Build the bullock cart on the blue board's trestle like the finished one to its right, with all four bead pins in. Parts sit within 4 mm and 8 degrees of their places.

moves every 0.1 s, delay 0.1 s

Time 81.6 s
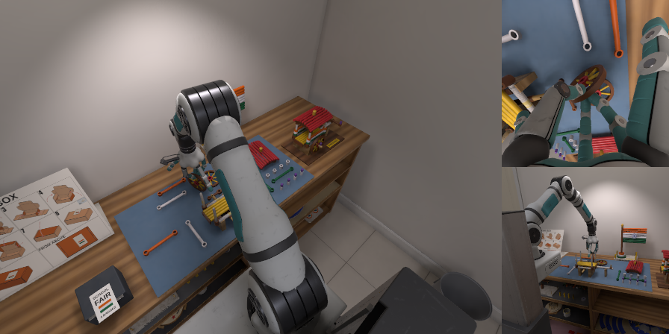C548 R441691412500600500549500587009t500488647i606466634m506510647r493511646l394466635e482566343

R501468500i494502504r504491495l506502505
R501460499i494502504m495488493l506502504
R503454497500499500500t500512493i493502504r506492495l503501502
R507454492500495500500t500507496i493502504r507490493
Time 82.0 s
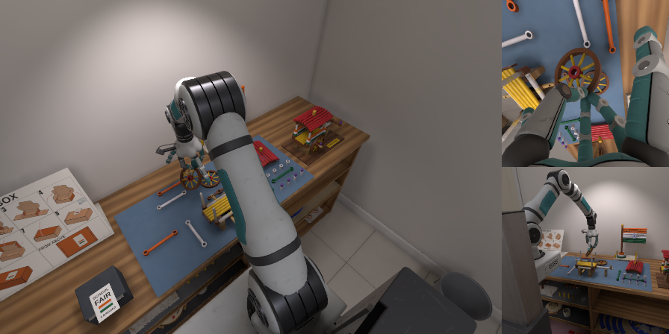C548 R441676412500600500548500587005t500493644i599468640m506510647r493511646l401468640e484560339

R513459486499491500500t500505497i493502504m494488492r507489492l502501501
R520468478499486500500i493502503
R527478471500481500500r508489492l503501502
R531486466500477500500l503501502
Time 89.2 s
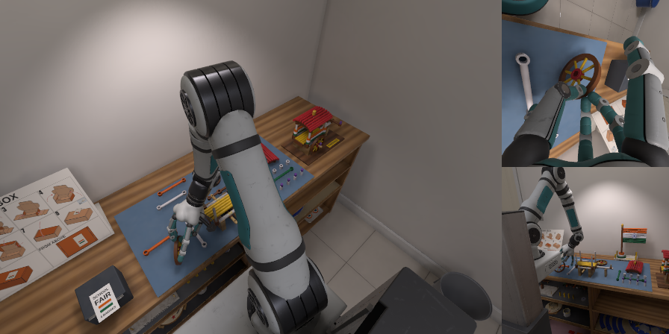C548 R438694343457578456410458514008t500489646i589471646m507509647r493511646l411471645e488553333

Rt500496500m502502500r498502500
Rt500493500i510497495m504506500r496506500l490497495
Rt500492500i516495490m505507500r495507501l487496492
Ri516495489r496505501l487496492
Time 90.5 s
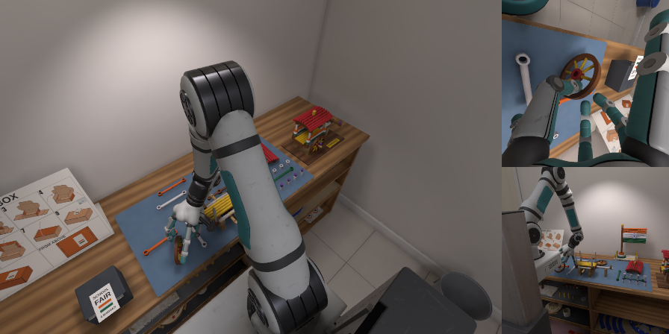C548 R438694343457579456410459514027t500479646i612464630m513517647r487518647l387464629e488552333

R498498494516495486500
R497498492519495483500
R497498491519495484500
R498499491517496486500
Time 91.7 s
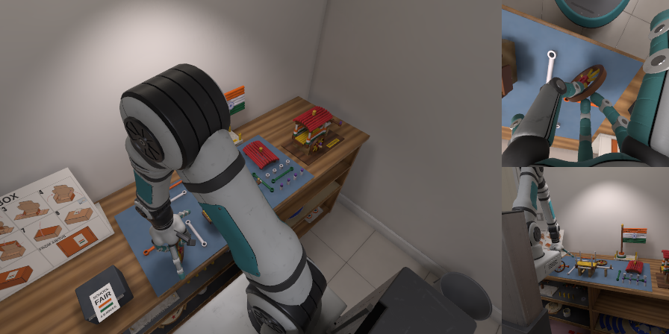C548 R437694337500600500401500489017t500483646i612464629m509513647r490513647l387464629e480543308

Rm497496500r503496500
Rt500502499m499499499r501499499
Rt500507496i499500501m497495496r503496496l502501502
Rt500512493i497501503m494492493r505493494l505502505
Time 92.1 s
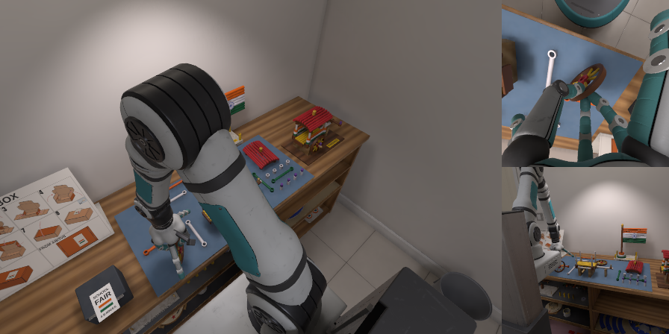C548 R437693337500600500401500490011t500485647i612464629m507510648r492510647l387464629e480543308

Rt500513492i495502505m493490493r506491494l506502505
Ri494502505m494491494l506502505
Ri494502505l506502505
Ri494502505l506502505
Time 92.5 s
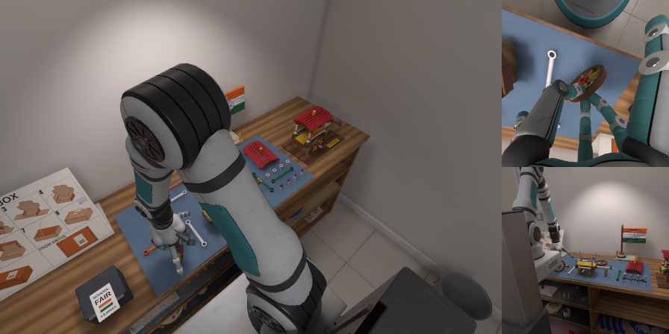C548 R437693337500600500401500490009t500487646i607465634m506510646r493510646l394466635e480543308

Ri494502504l506502505
Ri494502504l504501503
R501496500i493502504
R502487500i494502504
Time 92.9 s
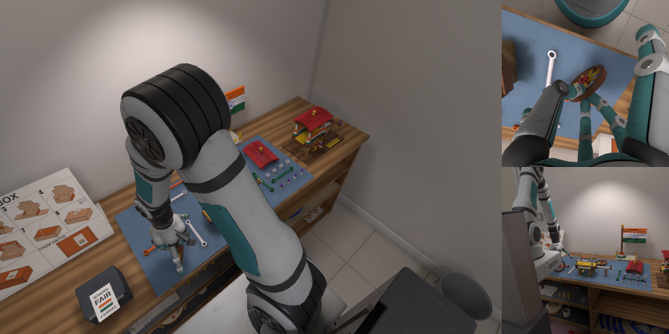C548 R437693337500600500401500490009t500487646i601467638m506510646r493510646l399468640e480543308

R502478499i494502503
R501469499i495502503
R501462500i495501503
R501454501
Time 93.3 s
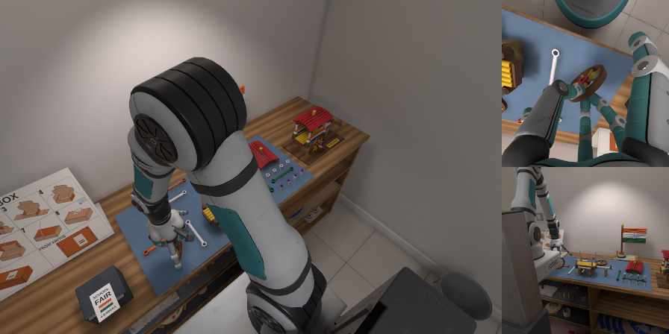C548 R437685337500600500401500490009t500487646i593470642m506510646r493510646l400468640e486539304

R503451501500501500500i497501502m495490494
R509452503500504500500
R516458506500508500500
R524467510499512500500
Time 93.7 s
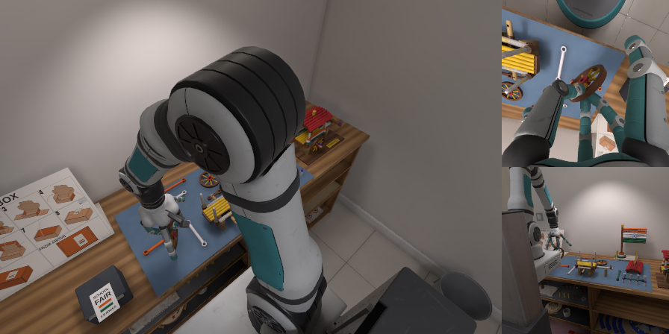C548 R439662338499600501400499494009t500487646i590471645m507509646r493510646l400468640e504532292

R533478514499517499500
R541488518500521499500
R546495520500524499500
R549498521500525500500
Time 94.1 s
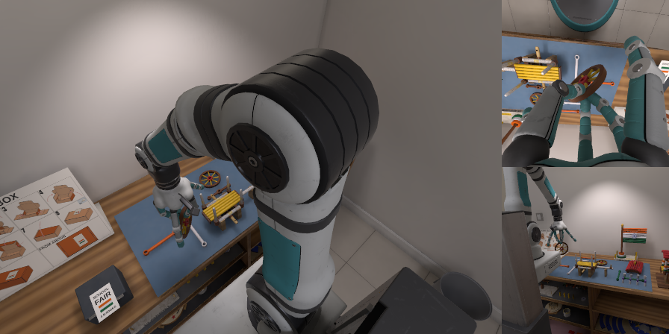C548 R452654344500600500402500517009t500487646i589471645m507509646r493510646l400468640e512531288

R549500522500525499500
R549502521500526499500
R546505520500524499500
R541512518501521499500
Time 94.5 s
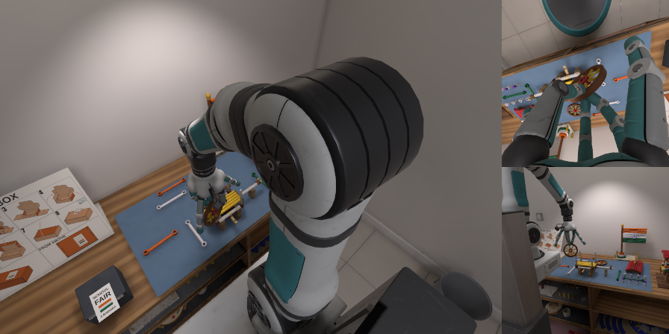C548 R473654353500600499416500554009t500487646i589471645m507509646r493510646l400468640e516530284

R533523515501517499500
R524533511500513499500
R515542507500508499500
R507548503
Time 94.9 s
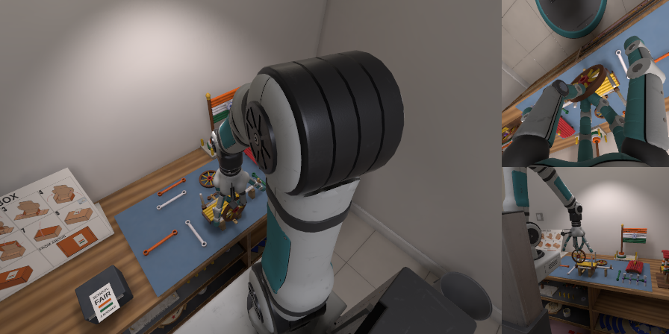C548 R487663360500600499433500574009t500487646i589471645m507509646r493510646l400468640e514531291

R502549501
R501545500
R500537499
R500526499r504491495
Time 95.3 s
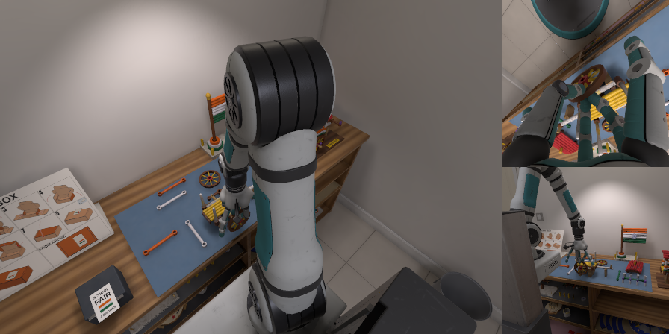C548 R489684361501600499435501576009t500487646i589471645m507509646r493510646l400468640e507535310

R501515500
R501506499
hold
R501499499
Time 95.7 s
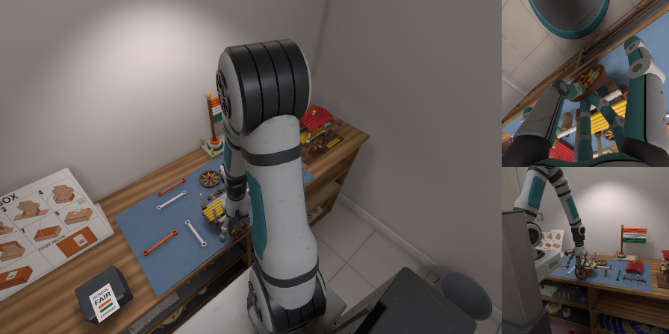C548 R489692361501600500435501576009t500487646i589471645m507509646r493510646l400468640e504539318

hold
R501499500500501500500
hold
hold
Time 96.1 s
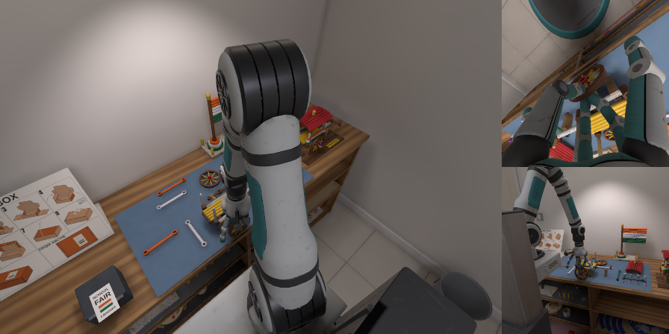C548 R489692361501600500436501576009t500487646i589471645m507509646r493510646l400468640e504539318

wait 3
R500499500501499501500
R499499502502499502500
R498499503
R497499504
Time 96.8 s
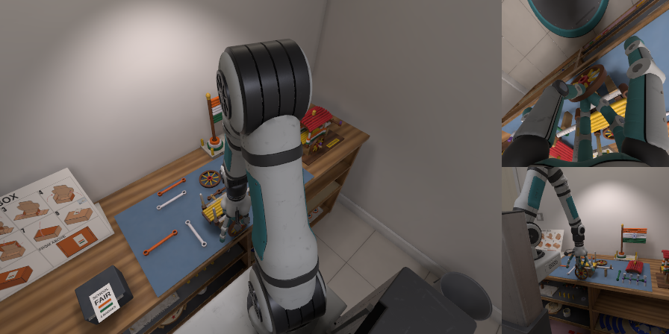C548 R488692361499600501435499576009t500487646i589471645m507509646r493510646l400468640e504539318

R496499506
R494499507
R492499509
R491499511
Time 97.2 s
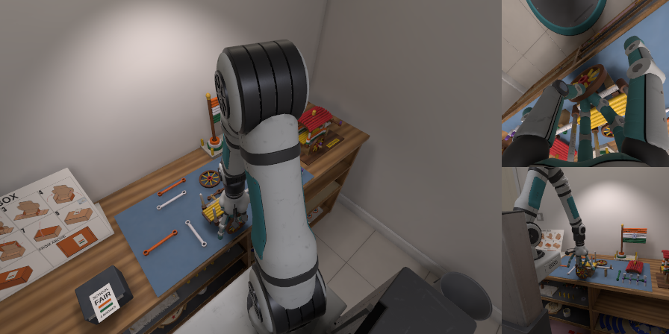C548 R486692364499600501435498576009t500487646i589471645m507509646r493510646l400468640e504539319

R492500510
R494500507
R497499503
hold
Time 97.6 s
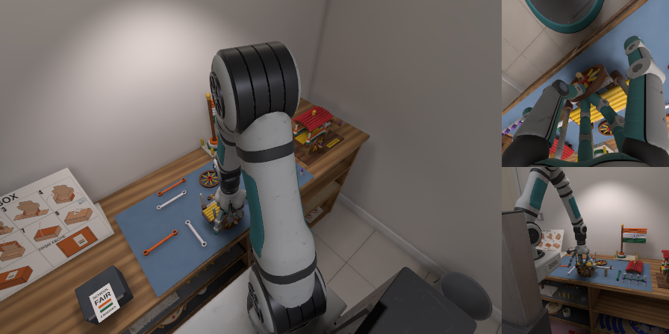C548 R482692368499600501435499576009t500487646i589471645m507509646r493510646l400468640e502541321

R501499500
hold
hold
Rt500509495m497492495r503493496
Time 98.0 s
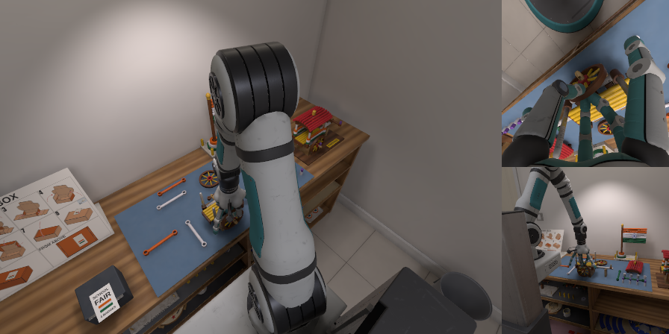C548 R482692368499600501435498576009t500487646i589471645m507509646r493510646l400468640e502541321

Rt500503499m499497499r501498499
Rt500499500m500501500r500501500
Rm500501500
Rt500500499m500501499r499500499
Rt500499499m501501499r499501499
Rt500497500m502502500r498502500
Rt500497500m503503500r498503500
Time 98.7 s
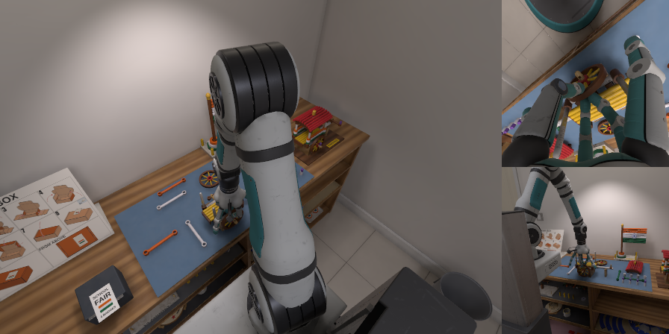C548 R482692368499600501435498576013t500484646i589471645m507511646r492511646l400468640e502541321

Ri506498497m503503500l497499498
Ri513496492l494498495
Ri517494489m501502501r499501501l492497493
Ri514495490r499501501l493497494
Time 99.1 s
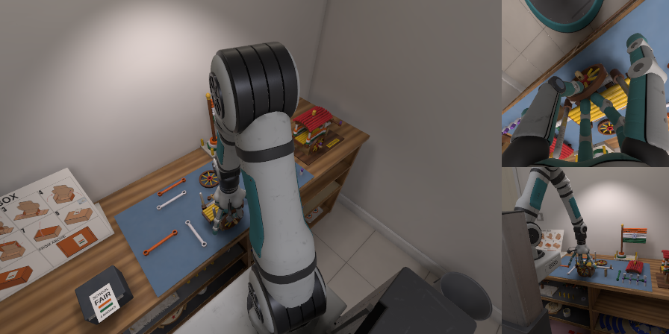C548 R482692368499600501435498576020t500481646i595469642m510514646r490514646l398467639e502541321

Ri510497492r499501501l494498495
Ri507498494
hold
R501498499t500500501l496499497
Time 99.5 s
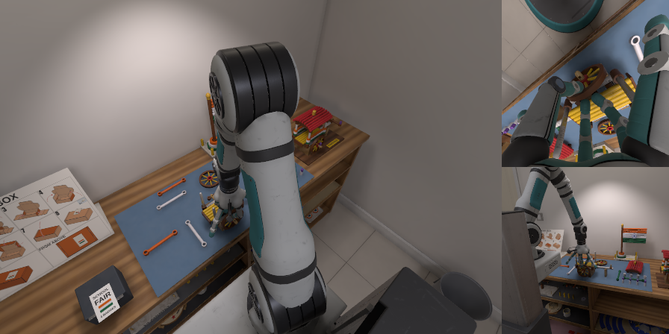C548 R482692368499600501435498576021t500481646i610464631m511516647r489515647l394466635e502541321

R501490499
R501479500l496499497
R502468502501499500500l496498496
R503462504500496500500
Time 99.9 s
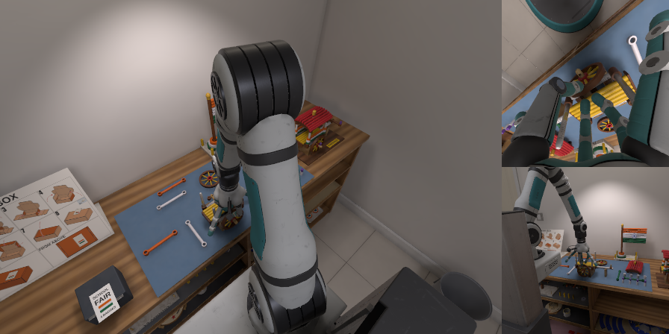C548 R482688368499600501435498576022t500481647i612464630m511516647r489515647l391465632e503539317

R505464511500491500500l497499497
R507469521500486500500t500499500m501500500
R510479531500480499500l497499497
R513488539500474499500
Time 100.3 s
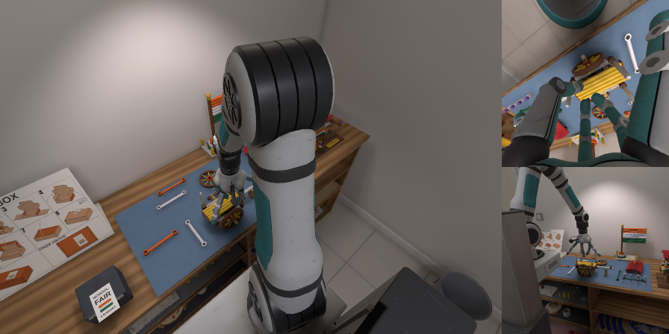C548 R484672374499600502425498567022t500481647i612464630m511516647r489515647l390464632e508535308

R515497544499470499500l497499497
R516502547500468499500m500501500r499501500
R517504549501468499500
R517504548501468499500
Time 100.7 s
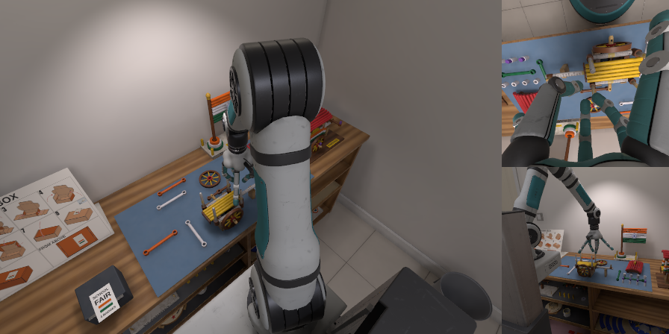C548 R489670393499600501404499528023t500480647i612464630m512516647r489515647l389464631e508539319

R516504547500467499500
R516504547500467500500t500499500m501501500r499501500
R516507546501468500500
R515512544501470500500r500501500
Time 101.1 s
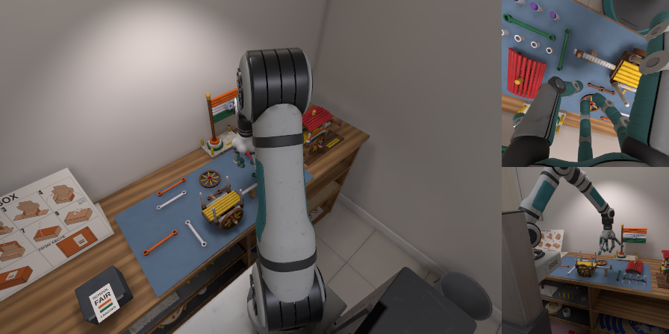C548 R496672414500600500402499479024t500480647i612464630m512517647r488516647l389464631e509548334

R512521537501474499500
R510530528501480499500
R506539517501487500500
R503545509501493500500
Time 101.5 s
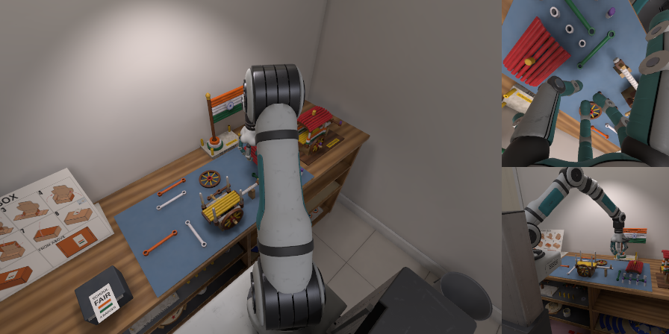C548 R502681431500600500418500443026t500479647i612464630m512517647r488517647l389464631e510560348

R501545502
R501539499
R500529499
R500519499
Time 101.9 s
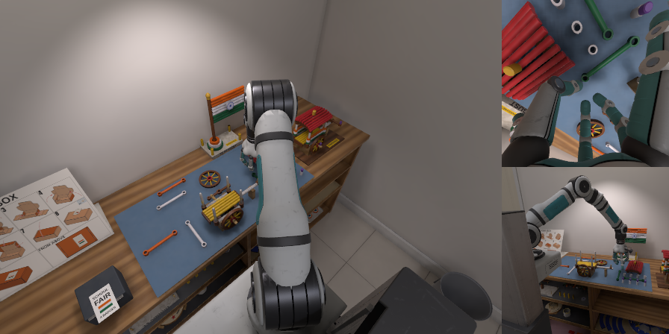C548 R503703434500600500422500438026t500479647i612464630m512517647r488517647l389464631e510574357

R500508499
hold
R500499499
hold
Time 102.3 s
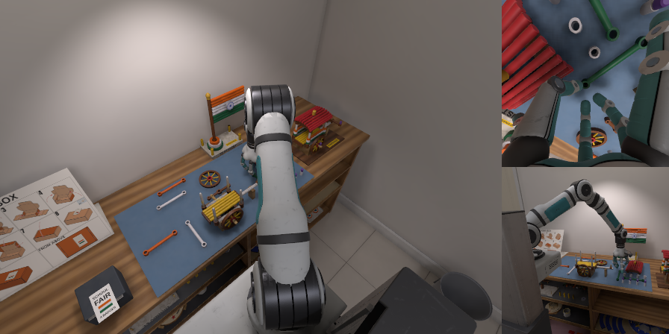C548 R503706434500600500422500438026t500479647i612464630m512517647r488517647l389464631e510575358

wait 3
R500498499
R499498498
hold
hold
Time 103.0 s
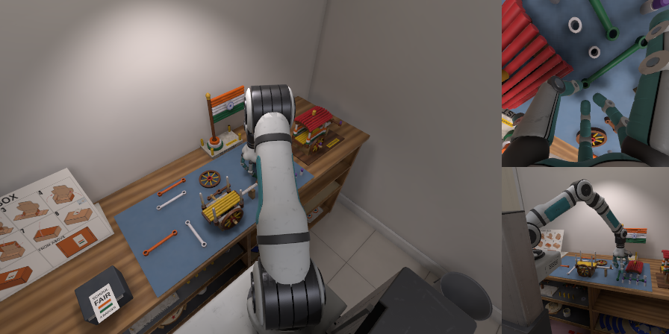C548 R502706434500600500422500438026t500479647i612464630m512517647r488517647l389464631e510575358

hold
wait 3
R500508498
R499517498
R499519499
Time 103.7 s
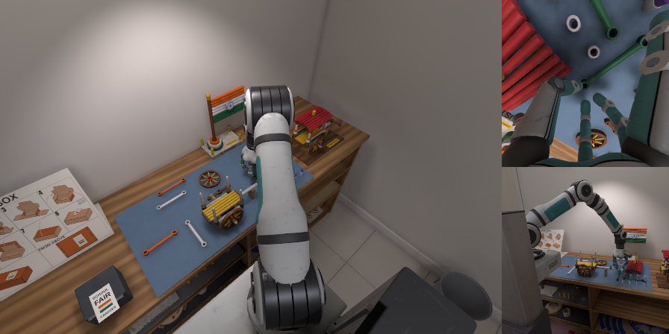C548 R502709433500600500422500438026t500479647i612464630m512517647r488517647l389464631e509576359

R500516499t500503500m499498500r501498500l499500498
R500510498t500506500m497495500r503496500
Rt500506500r503496500
R500500499t500506500m496495500r503496500
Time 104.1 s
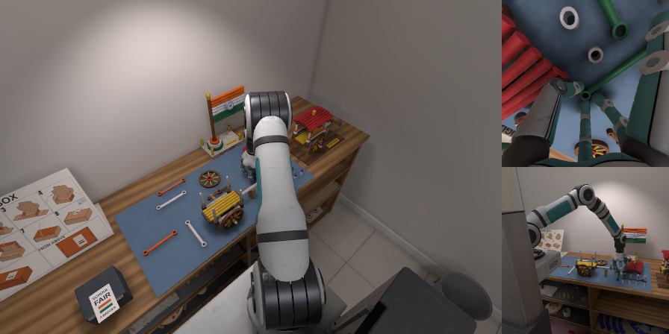C548 R502715433500600500422500438019t500484647i612464630m511515647r490515647l391464632e509580361

Rt500501500m496495500
R500501499t500504498m498497498r502497498
Rt500507495i497501503m497495496r503495496l498499498
Rt500511493i494502505m495494495r505493495l502501501
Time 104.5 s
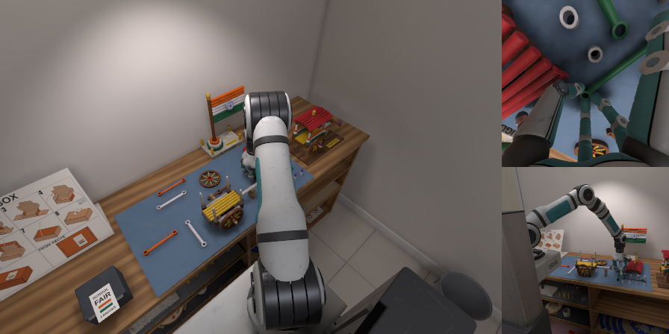C548 R502715434500600500422500438015t500485647i612464630m510512647r491513647l392465633e509581361

Ri494502505l504501504
R501499499t500509495i494502505l505502504
R501491499i494502505l504501503
R500482499t500508496i494502504l504501503
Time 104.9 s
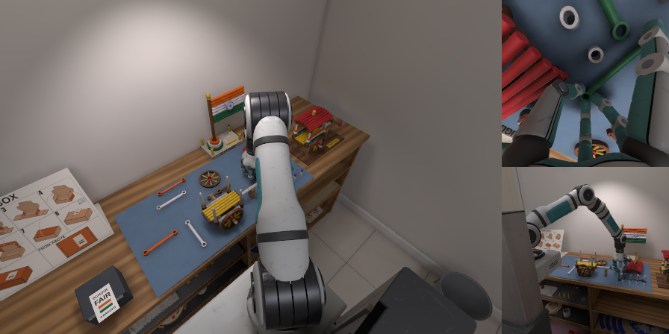C548 R502714433500600500422500438014t500486646i604466636m509512647r491513646l398467638e509580361

R500472499i494502504
R500465498i494502504
R500457499499501500500i493502504
R500452497499502500500i493502504
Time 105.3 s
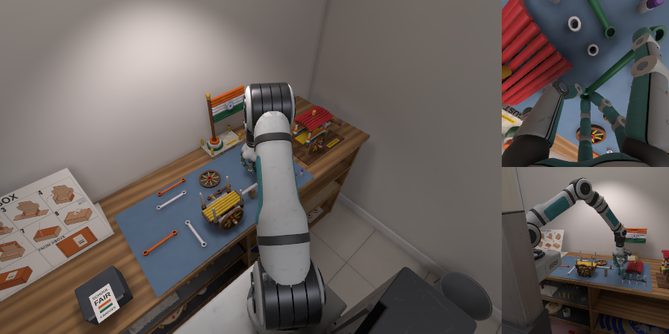C548 R502702433500600501422500438014t500486646i598468641m509512647r491513646l400467640e510573357

R499450492500506500500
R497452485500512500500i495502502
R494460475500521500500
R492468468500527500500
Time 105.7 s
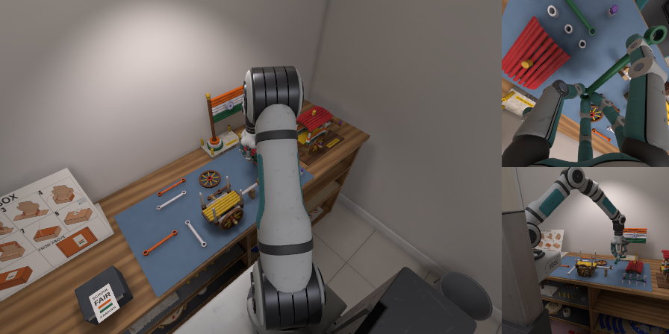C548 R501679427500600501411500455014t500486646i590471645m509512647r491513646l400467640e510557344

R492477464499530500500
R492483463499531500500
R492487464500532501500
R492488464500532501500
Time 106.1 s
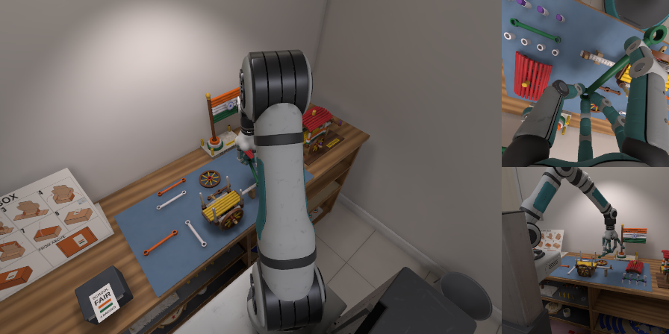C548 R497672413500600501400500494014t500486646i589471645m509512647r491513646l400467640e510548335

R492488463499532500500
R492488463499532500500
R492489463499532500500
R493489464500531500500
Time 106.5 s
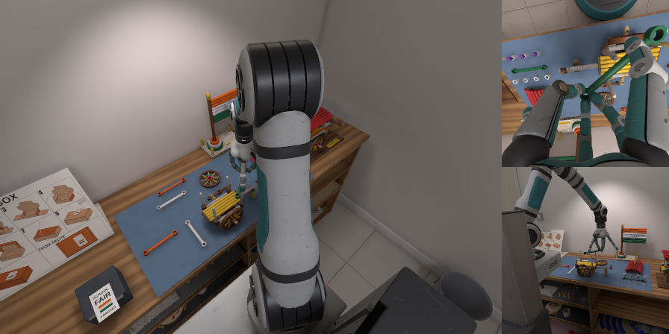C548 R493666395500600500412500548014t500486646i589471645m509512647r491513646l400467640e510538318

R493491467500528500500
R494495471499525501500
R496503479499518501500
R498512487500511500500
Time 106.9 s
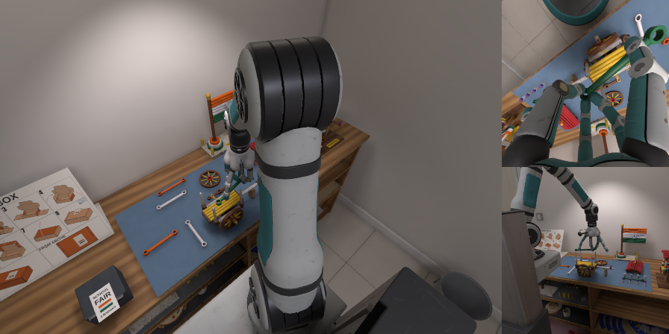C548 R491664384500600501434500575014t500486646i589471645m509512647r491513646l400467640e510535310

R500516494499506500500
R500515499
R501508500
R501502499
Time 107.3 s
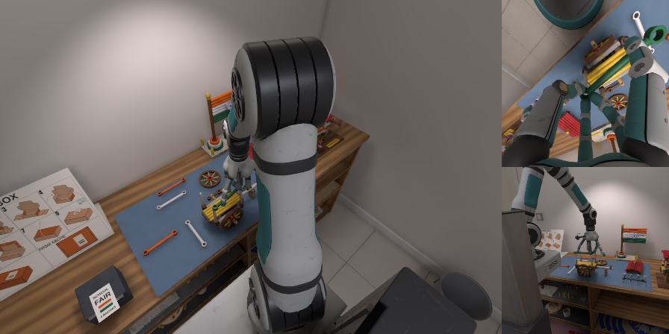C548 R490671381500600500440500580014t500486646i589471645m509512647r491513646l400467640e509536312

R501499499501500500500
hold
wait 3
R501500500
hold
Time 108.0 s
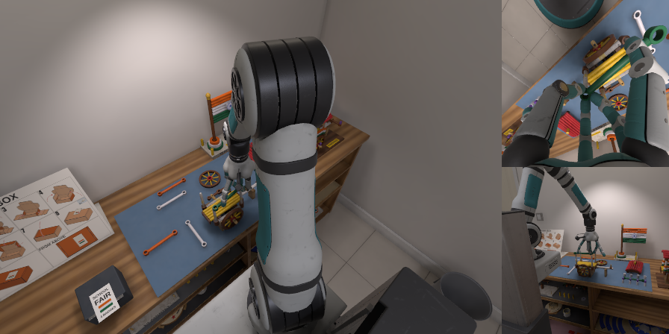C548 R490671382500600500440500580014t500486646i589471645m509512647r491513646l400467640e509536312

hold
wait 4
R501501499498506500500m494495496r504492496
R501502499497511499500
R501502500498508499500
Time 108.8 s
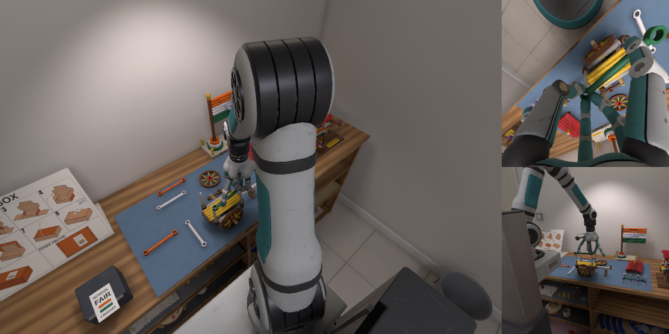C548 R491671382500600499445501583014t500486646i589471645m509512647r490513647l400467640e509536314

R500502500499503500500
hold
R501501499
R501503499
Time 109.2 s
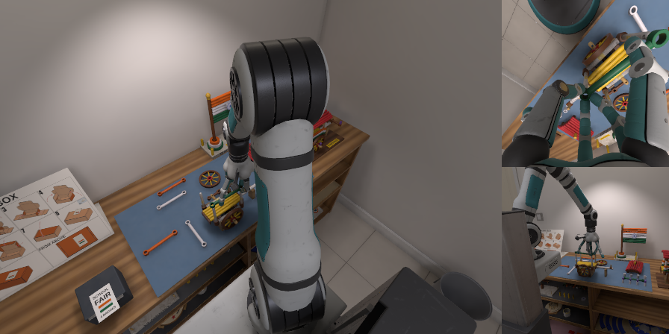C548 R491672381501600497449503586014t500486647i589471645m508512646r490513647l400467640e509537315

R501505499
R501508500
R501512500
R501518499
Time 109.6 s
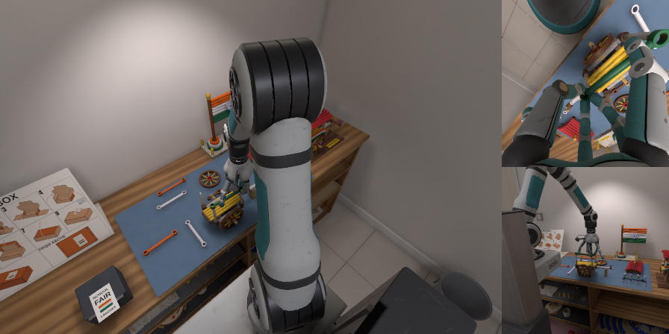C548 R491675382501600497449503586014t500486647i589471645m508512646r490513647l400467640e508538318

R501522499
R501525499m497495497r506493495
R500527499
R500522499m498495498r504497497
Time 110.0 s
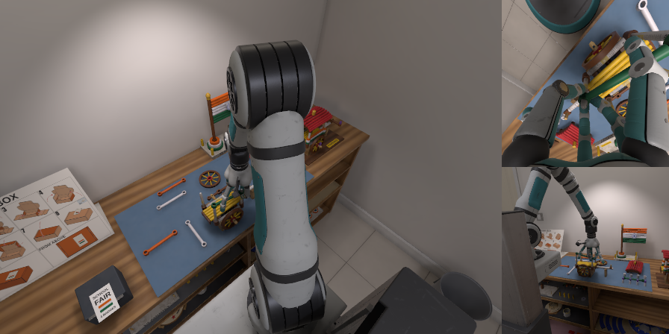C548 R491685382501600497449503586007t500490644i589471645m506510644r492509645l400467640e506542325

R500515499t500503499m498497499r502498499
R500509499t500501499m499499499r501500500
R500505499t500499500m500501500r500500501
Rr499501500
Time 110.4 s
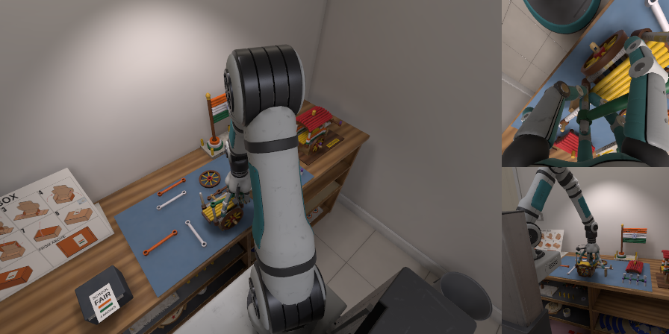C548 R491691382501600497449503586007t500490645i589471645m506510645r492509645l400467640e505544328

R501501500t500499500m501501500
R501500500m501501500r499501500
Rt500496500i501500499m502503500r498503500l499500499
Rt500496500
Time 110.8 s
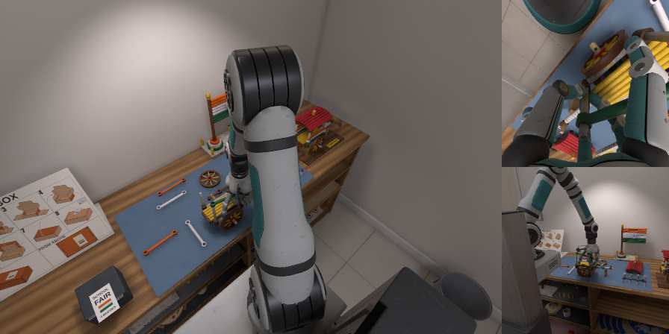C548 R491692381501600497449503586011t500488645i589471645m507511645r490511645l400467640e505544329

Rr499501500
R501498499t500499500
R501489499
R500479499t500499500i503499499r500501500l495498496
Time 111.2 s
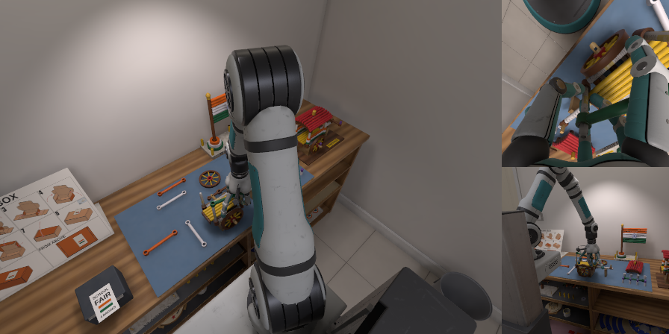C548 R491691381501600497449503586016t500485645i590471644m509514645r489512645l403469642e505544328

R500467499t500498501i509497495m501501501r500502501l492497494
R498460498500502500500t500497501i514495492m502502501r499503501l487496490
R493461495500507500500t500497501i516494489m502502501
R486467492500513500500t500498501i512496492r500501501l492498494
